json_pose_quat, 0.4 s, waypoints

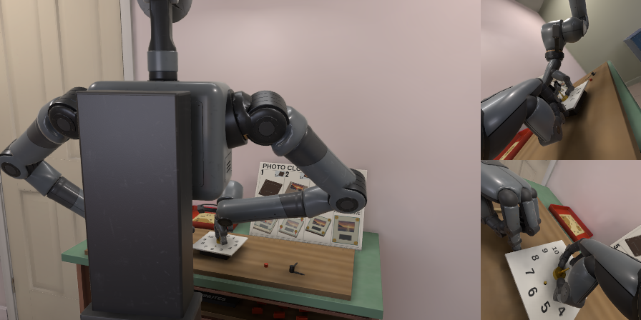R 405 -65 871, 0 0 -100, 96 27 0, 9, tips 15 28 108, 25 62 110, 6 45 63, -14 43 56. L 378 36 873, 16 -60 -79, -20 76 -62, 0, tips 23 -43 81, 23 -47 124, 6 -44 75, -13 -40 66. Base. Camera -789 -277 1406, 97 12 -21, 13 -99 1
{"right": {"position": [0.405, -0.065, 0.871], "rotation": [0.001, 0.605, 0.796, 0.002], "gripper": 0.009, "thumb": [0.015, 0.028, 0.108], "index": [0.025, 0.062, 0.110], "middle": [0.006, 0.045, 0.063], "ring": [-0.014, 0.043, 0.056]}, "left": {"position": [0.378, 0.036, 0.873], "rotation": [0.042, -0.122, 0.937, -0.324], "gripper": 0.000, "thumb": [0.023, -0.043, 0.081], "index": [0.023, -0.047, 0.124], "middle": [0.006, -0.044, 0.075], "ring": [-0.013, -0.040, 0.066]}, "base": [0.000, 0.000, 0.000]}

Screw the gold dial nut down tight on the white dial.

{"right": {"position": [0.407, -0.064, 0.875], "rotation": [0.002, 0.606, 0.795, 0.002], "gripper": 0.016, "thumb": [0.016, 0.022, 0.108], "index": [0.025, 0.067, 0.110]}, "left": {"position": [0.379, 0.036, 0.873], "rotation": [0.042, -0.122, 0.937, -0.325], "thumb": [0.023, -0.044, 0.081], "index": [0.023, -0.051, 0.125]}}
